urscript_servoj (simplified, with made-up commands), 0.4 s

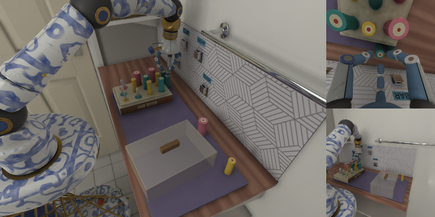R joints -30 52 18 58 -9 74 -46, 507 388 104, -9 4 -99, 0 100 4, 35, tips 0 -26 146, 22 13 147, -22 13 147. Torso joints 529. Base. Camera 430 -358 523, 5 75 -66, 99 -10 -3
servoj([-0.5267, 0.9063, 0.3133, 1.0106, -0.1582, 1.2930, -0.8018])
rq_move(192)
set_thumb([0.000, -0.026, 0.146])
set_index([0.022, 0.013, 0.147])
set_middle([-0.022, 0.013, 0.147])
set_torso([0.529])
set_base([0.000, 0.000, 0.0000])

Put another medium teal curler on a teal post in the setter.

servoj([-0.5238, 0.9107, 0.3144, 1.0152, -0.1553, 1.2805, -0.8012])
rq_move(191)
set_thumb([0.000, -0.026, 0.147])
